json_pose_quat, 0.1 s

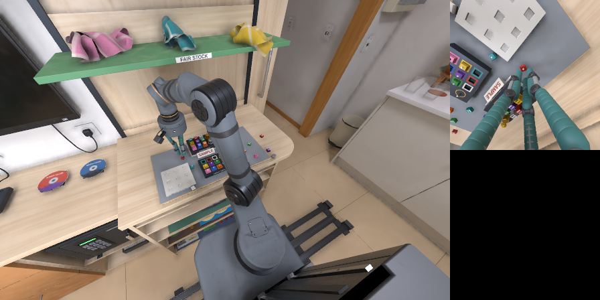R 528 130 48, 0 0 -100, 8 100 0, 14. Base. Head -24 48. Camera 12 136 582, 61 -28 -74, -41 -91 0
{"arm": {"position": [0.528, 0.130, 0.048], "rotation": [0.002, 0.038, 0.999, 0.001], "gripper": 0.014}, "base": [0.000, 0.000, 0.000], "head": [-0.423, 0.833]}

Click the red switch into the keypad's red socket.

{"arm": {"position": [0.521, 0.133, 0.045], "rotation": [0.002, -0.018, 1.000, 0.001], "gripper": 0.029}}
